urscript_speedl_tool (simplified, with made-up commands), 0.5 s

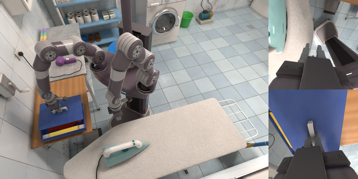R -557 1002 525, -1 100 1, -27 -1 96, 13. L -121 897 420, 0 100 0, -29 0 96, 28. Base. Camera 1118, -2 82 57, 100 2 0

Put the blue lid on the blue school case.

right: speedl(in_tool([0.001, -0.017, 0.001, 0.00, 0.00, 0.00]), a=5)
right: rq_move(255)
left: speedl(in_tool([0.000, 0.000, 0.000, 0.00, 0.00, 0.00]), a=5)
left: rq_move(179)
set_base([0.000, 0.000, 0.000])
